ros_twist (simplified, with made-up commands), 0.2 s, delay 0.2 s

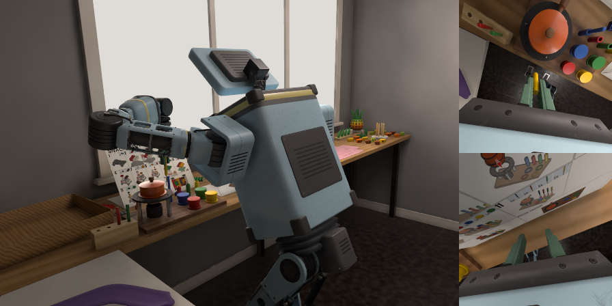R 448 -351 102, 0 0 -100, -24 -97 0, 40. L 379 237 269, 0 0 -100, 23 -97 0, 11. Base. Camera -735 939 584, 71 -67 -22, -69 -72 -4

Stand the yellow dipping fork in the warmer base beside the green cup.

right_twist: {linear: {x: 0.000, y: 0.000, z: 0.000}, angular: {x: 0.00, y: 0.00, z: 0.00}}
right_gripper: {position: 0.040}
left_twist: {linear: {x: 0.000, y: 0.000, z: 0.000}, angular: {x: 0.00, y: 0.00, z: 0.00}}
left_gripper: {position: 0.008}
cmd_vel: {linear: {x: 0.002, y: -0.022}, angular: {z: 0.01}}
